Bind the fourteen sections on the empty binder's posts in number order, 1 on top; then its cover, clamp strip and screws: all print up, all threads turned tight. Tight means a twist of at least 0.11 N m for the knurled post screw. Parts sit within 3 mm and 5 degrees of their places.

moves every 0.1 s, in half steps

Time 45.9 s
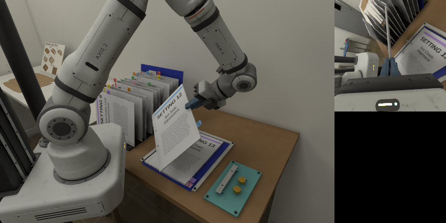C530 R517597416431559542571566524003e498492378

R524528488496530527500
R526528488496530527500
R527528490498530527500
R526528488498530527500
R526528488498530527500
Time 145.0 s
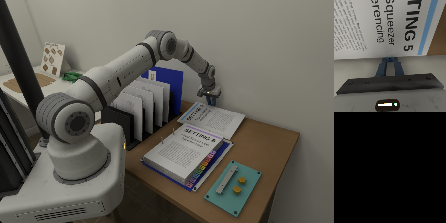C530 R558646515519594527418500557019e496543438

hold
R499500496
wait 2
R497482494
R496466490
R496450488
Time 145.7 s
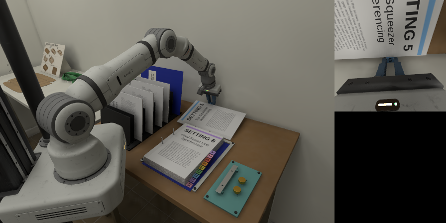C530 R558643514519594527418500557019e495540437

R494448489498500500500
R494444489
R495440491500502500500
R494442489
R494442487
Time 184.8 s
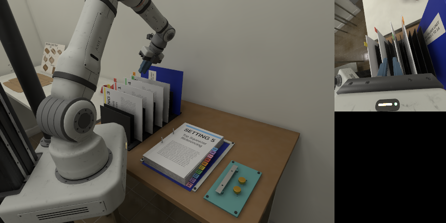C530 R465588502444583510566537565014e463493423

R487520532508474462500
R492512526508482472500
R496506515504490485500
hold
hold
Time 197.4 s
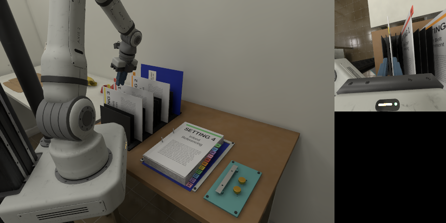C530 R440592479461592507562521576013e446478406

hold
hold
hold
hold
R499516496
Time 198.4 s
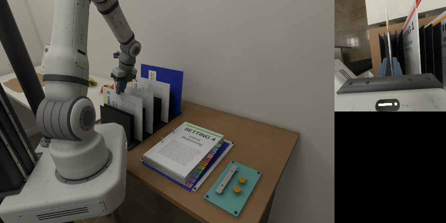C530 R439604477461592506562521576013e447481412

R495524497
hold
R500500498
R500500498500500500486
hold
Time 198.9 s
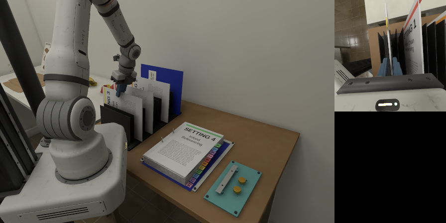C530 R438606477461592507562521576010e447482414

hold
hold
hold
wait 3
R506474501
R514448500
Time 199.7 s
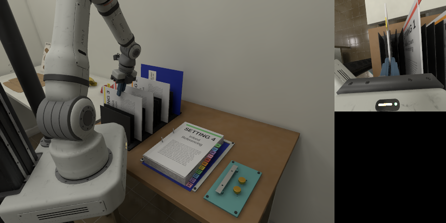C530 R439603477461592506562521576003e447482413

R529420491
R545412479
R567422463
R583444447
R591468433
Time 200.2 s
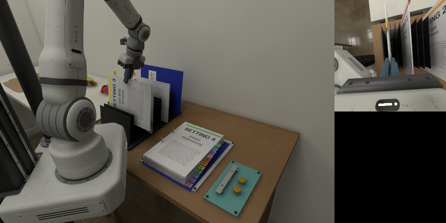C530 R454586469461592507562521576003e448475399

R594480429
R594486427
R594488427
R596488426
R596488426
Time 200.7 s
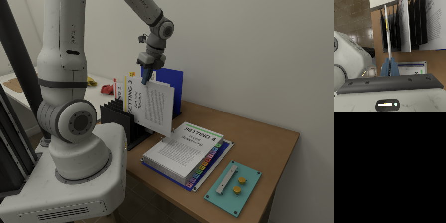C530 R477583450461592507562521576003e454473389

R596488426
R596488428
R596488428500500502500
R594490429
R583498435499508508500
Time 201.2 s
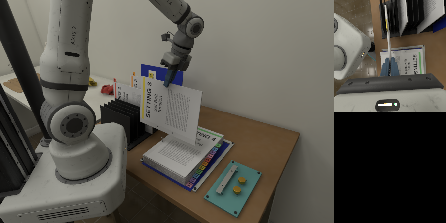C530 R501580432460591507562521576003e461473383

R568506445497518517500
R547514462496526525500
R531518477496528527500
R518520483496530529500
R516520483496530527500
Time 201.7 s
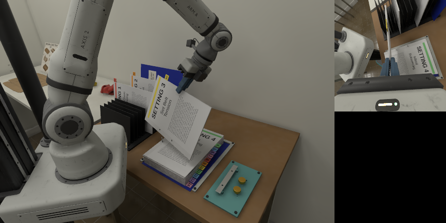C530 R510584424444581516571538559003e476478383

R518522483496530529500
R518524485496530529500
R518524485496530529500
R518524485496528529500
R518526485496528529500
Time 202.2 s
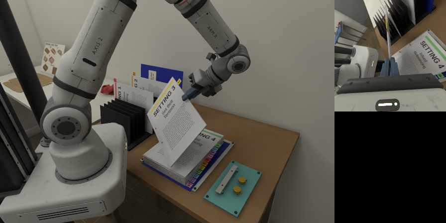C530 R515590420431566530572557540003e490486382

R520528487496530529500
R520530487496530529500
R520530485496530529500
R520532485496530529500
R522534484496530529500
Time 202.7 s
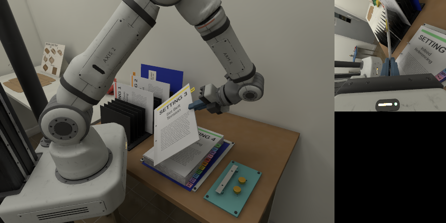C530 R520598417427549548563575520003e504496378

R522536484496528529500
R522536486496528529500
R524538486496530529500
R524540486496530529500
R524542484496530529500
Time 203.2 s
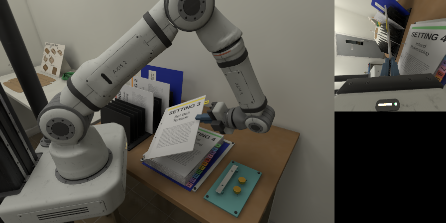C530 R526608413431533565546589503003e516509371

R522542486498530529500
R522542486498530529500
R521546489496528529500
R515552494496526529500
R506554501498526527500
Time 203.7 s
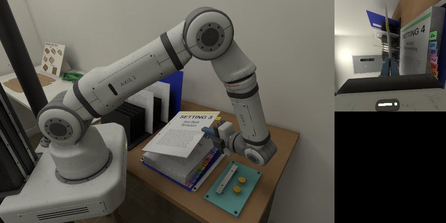C530 R531620410443519580522597492003e525523364

R497550507499522520500
R493540507498516514500
R495522505499508508500
hold
R500498500500500502500
hold
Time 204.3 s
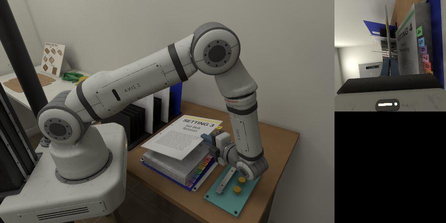C530 R531627412450516585513599489003e528530362

hold
R506506497502498502500
R509514495
R509520495502498500500
R504524497502500500500
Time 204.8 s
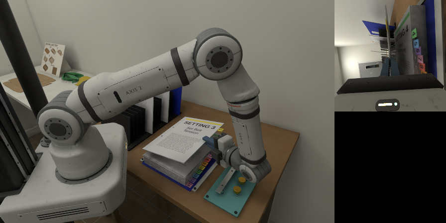C530 R532630411449515585513599490003e529533362

R498530498
R498536500
R500524500
hold
hold
hold
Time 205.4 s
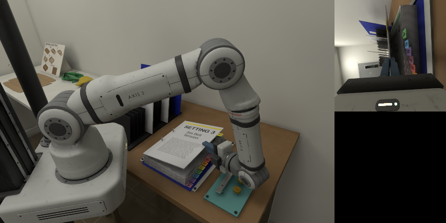C530 R532636411449515585513599490003e531539362

R498498500500500500532
hold
hold
hold
R500500500
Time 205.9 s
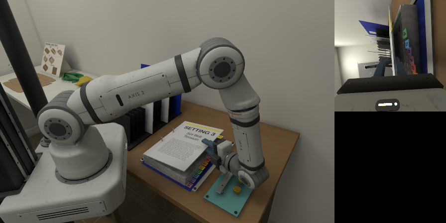C530 R532635411449515585513599490031e531539362

hold
hold
hold
R509498493
R523498480
R534492470
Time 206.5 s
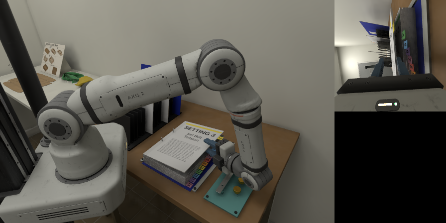C530 R535635409449515585513599490035e531539361

R540482468
R526460484501496496479
R500434512501490492500
R474426542502482484500
R457438561503476477500
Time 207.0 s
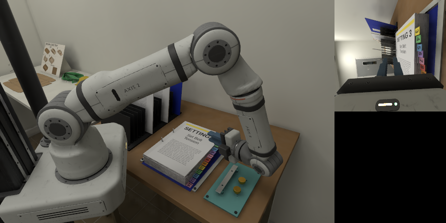C530 R536623410444519580522597492014e528530362

R452456570504472473500
R450462572504472473500
R450462572504472473500
R450462572504472473500
R452462572504470471500
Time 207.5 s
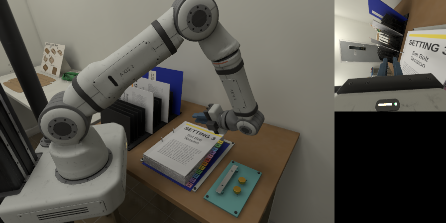C530 R524613429432532566544590503014e519516379

R452462572504472471500
R454460572504472473500
R454462572502472473500
R455462574502472473500
R455462574504472473500
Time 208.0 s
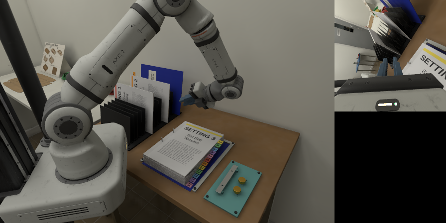C530 R512603447427548549562576518014e505503394

R454462572504472473500
R456464571504470471500
R456464571504472471500
R458462571504472473500
R457464573504472473500
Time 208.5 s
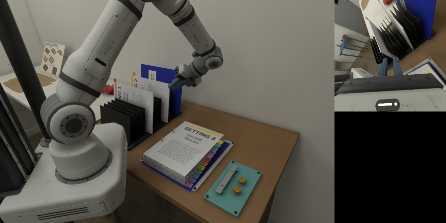C530 R501594465430564532571559537014e490494404

R455468578502472473500
R452474582502472473500
R450480585504472473500
R447488589504472473500
R443496592504472473500
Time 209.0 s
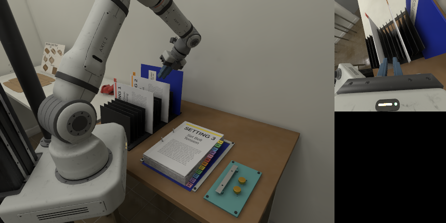C530 R489589487441579518572541556014e477492414

R442504594504474473500
R442510594504474475500
R443510592503476477500
R445512589503478477500
R453510578503480479500
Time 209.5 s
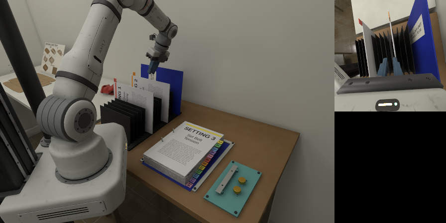C530 R475591510456590508565525572014e466498428

R462506558504484485500
R477504536503490491500
R490502516
hold
hold
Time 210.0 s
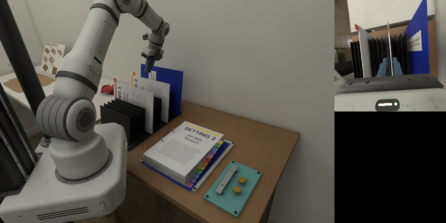C530 R470592517461592507562521576014e462502433

hold
hold
R497516496
R495534495
R493550493
R493552493
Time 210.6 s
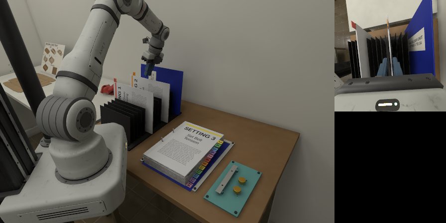C530 R470598516461592507562521576014e462503434

R495550491
R495540493
R497524494
hold
hold
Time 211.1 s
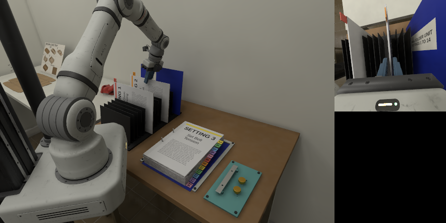C530 R469606514461592507562521576014e463505436

R500500500500500498486
hold
hold
hold
hold
hold
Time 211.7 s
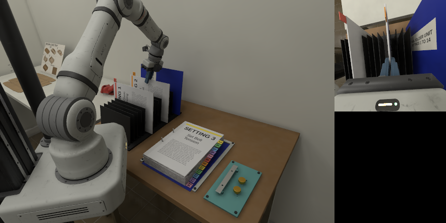C530 R469606515461592507562520576003e463505436

R504474499
R512448498
R529420491
R546410481
R569420463500500502500
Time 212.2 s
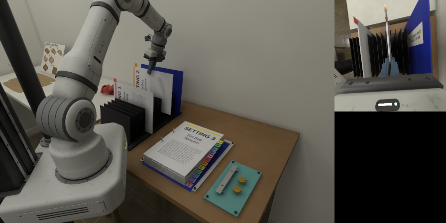C530 R475591512461592507562520576003e463500431

R583444445
R593468433
R594480429
R594486427
R594486427
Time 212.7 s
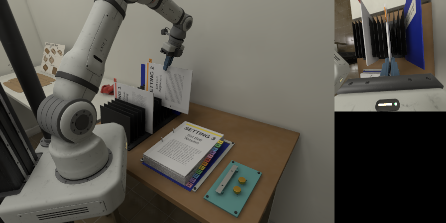C530 R498584495461592507562521576003e472495421

R596486426
R596486426
R594488427
R594488427
R594486427
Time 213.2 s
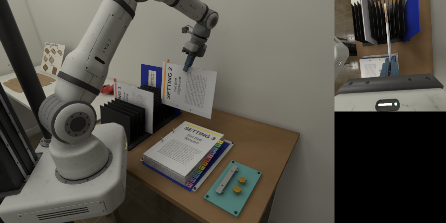C530 R522581476461592507562521576003e482494412

R592488427500502502500
R574494426499510508500
R550502428497518517500
R520508436496524525500
R502512447496528529500
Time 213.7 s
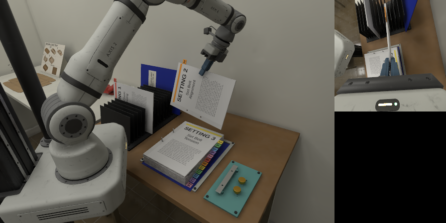C530 R536581459451586511568530567003e492496404

R495516452496530529500
R493516453496530527500
R493518453496530529500
R493518455496530529500
R493522455496528529500
